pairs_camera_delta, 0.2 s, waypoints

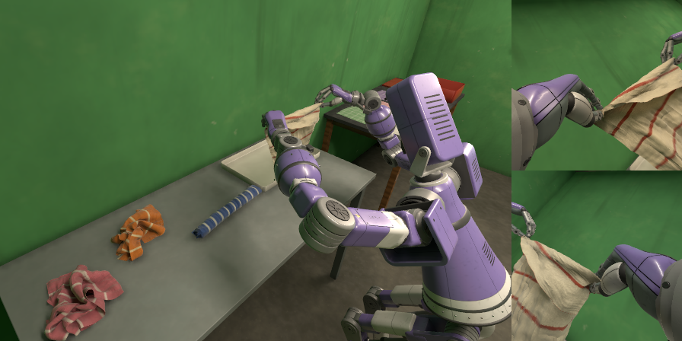R 261 -281 1275, -84 40 37, -54 -73 -42, 0, tips 14 37 125, 21 49 125, 4 48 126, -13 47 121. L 56 -157 1073, -23 3 97, 11 99 -1, 0, tips 15 -44 122, 22 -57 125, 4 -55 124, -12 -52 122. Base. Camera 1702, 5 -83 -56

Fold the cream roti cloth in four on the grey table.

R: position x=+0 y=+0 z=+0 thumb thumb_x=+3 thumb_y=+22 thumb_z=-9 index index_x=-1 index_y=-11 index_z=-4 middle middle_x=+1 middle_y=-6 middle_z=-3 ring ring_x=+0 ring_y=+0 ring_z=+0 | L: position x=+0 y=+0 z=+0 thumb thumb_x=+2 thumb_y=-9 thumb_z=-4 index index_x=-1 index_y=+8 index_z=-3 middle middle_x=+0 middle_y=+1 middle_z=-1 ring ring_x=+0 ring_y=+0 ring_z=+0 | base forward=-1 left=-32 turn_left=+0.0
